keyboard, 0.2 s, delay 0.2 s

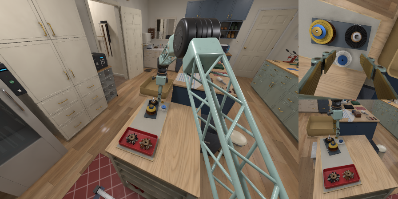R 108 573 835, 0 100 1, 20 -1 98, 84. Camera 719, 0 59 81, 100 0 0

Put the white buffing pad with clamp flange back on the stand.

> d11 f27 s8 z16
